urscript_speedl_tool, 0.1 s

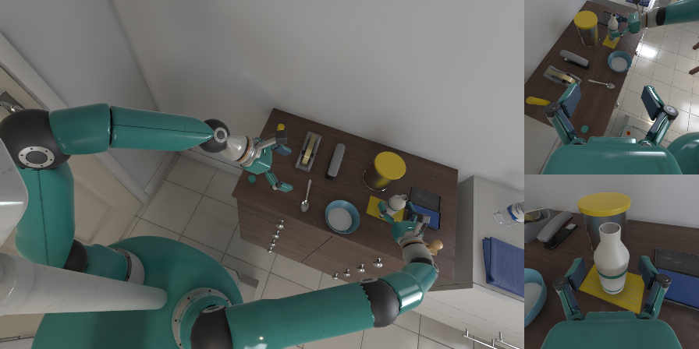R 497 822 312, 2 29 96, 100 0 -2, 85. L 102 609 321, 79 62 -1, -2 0 -100, 96. Camera 891, 5 89 45, 100 -5 0

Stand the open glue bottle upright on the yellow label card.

speedl(in_tool([0.027, 0.000, -0.121, 0.00, 0.00, 0.00]), a=5) # right
rq_move(4) # right
speedl(in_tool([0.000, 0.000, 0.000, 0.00, 0.00, 0.00]), a=5) # left
rq_move(0) # left
